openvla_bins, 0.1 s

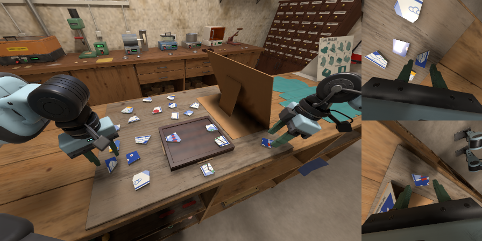R 338 60 436, -23 67 70, -36 61 -70, 55. L -229 111 372, -1 75 67, -77 42 -48, 43. Base. Head 10 41. Camera 390, 0 -75 -66

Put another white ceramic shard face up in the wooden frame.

128 132 132 128 128 128 129 128 128 128 128 128 128 101 128 128 128 128 128
